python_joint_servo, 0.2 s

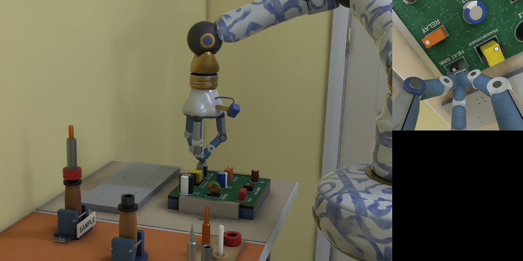R joints -94 -62 -110 105 -66 66 -5, 421 -285 76, 0 0 -100, 97 24 0, 0, tips 0 -5 142, 6 2 143, -3 4 142. Torso joints 542. Base. Camera 419 1029 455, 1 -97 -24, -100 -2 2
arm.servo_j([-1.648, -1.090, -1.912, 1.830, -1.154, 1.155, -0.080])
arm.gripper.move(0.000)
arm.move_thumb(0.000, -0.005, 0.142)
arm.move_index(0.006, 0.002, 0.143)
arm.move_middle(-0.003, 0.004, 0.142)
torso.move(0.542)
base.move(0.000, 0.000, 0.000)

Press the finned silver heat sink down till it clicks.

arm.servo_j([-1.643, -1.093, -1.900, 1.830, -1.155, 1.166, -0.079])
arm.gripper.move(0.059)
arm.move_thumb(0.000, 0.030, 0.111)
arm.move_index(-0.036, -0.020, 0.090)
arm.move_middle(0.036, -0.021, 0.090)
